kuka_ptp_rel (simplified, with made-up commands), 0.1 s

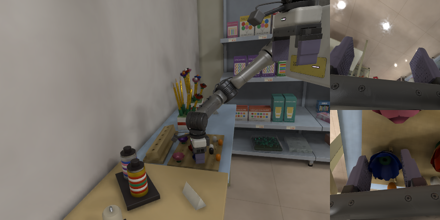R joints 52 5 -73 67 50 -85 55, 534 24 38, 0 0 -100, 4 -100 0, 49. L joints 112 73 -83 130 113 -106 61, 342 327 466, 0 0 -100, 0 -100 0, 94. Torso joints 404. Base. Camera 644 832 525, 2 -95 -30, -100 1 -9

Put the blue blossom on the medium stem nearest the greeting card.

R: PTP_REL {A1 -0.04, A2 -0.05, A3 -0.01, A4 -0.15, A5 -0.04, A6 0.12, A7 -0.07}
R: GRIP(46.4)
